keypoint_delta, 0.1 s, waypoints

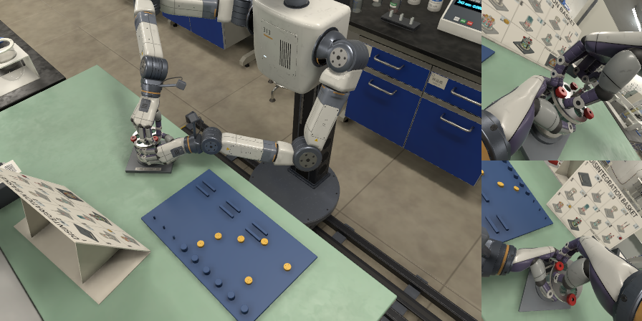R -331 884 923, 0 100 0, -37 0 -93, 27, tips 15 26 124, 24 68 125, 6 68 126, -10 41 66, -21 39 60. L -365 929 945, -80 19 56, 57 0 82, 77, tips 15 -1 125, 21 -93 126, 4 -94 126, -13 -94 122, -27 -89 109. Base. Camera 1008, -4 74 67, 100 6 0

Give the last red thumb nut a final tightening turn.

R500489500496500497504500503t500500500i500501500m500500500r500500500l500500500 L500500500492500487509500512t501481500i499511501m499506500r500504500l500499500 B500500500
